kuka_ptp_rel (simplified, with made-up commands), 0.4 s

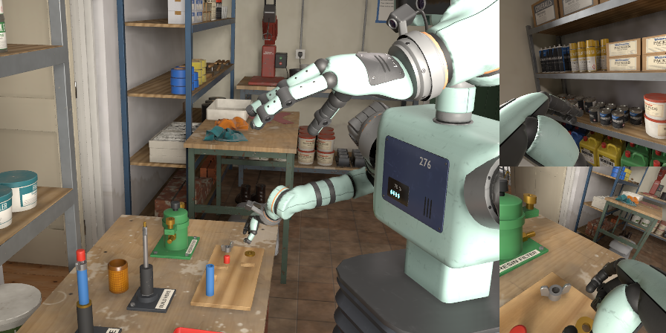R joints -39 41 14 119 23 -83 149, 197 -578 69, 47 -12 -88, -26 -96 0, 30, tips 13 10 91, 13 68 91, 5 37 63. L joints 16 123 14 113 107 -45 97, 463 306 611, 53 -52 -68, -83 -47 -29, 81, tips 13 10 103, 18 -89 104, 3 -89 105. Torso joints 334. Base. Camera 676 786 719, -32 -90 -29, -94 33 3

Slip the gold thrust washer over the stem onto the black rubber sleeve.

R: PTP_REL {A1 -0.61, A2 -3.76, A3 -0.17, A4 -5.73, A5 -6.02, A6 8.50, A7 -3.20}
R: GRIP(30.1)
L: PTP_REL {A1 0.23, A2 0.04, A3 0.10, A4 -0.16, A5 0.40, A6 -0.28, A7 -0.17}
SET_torso({t1 -1.6})
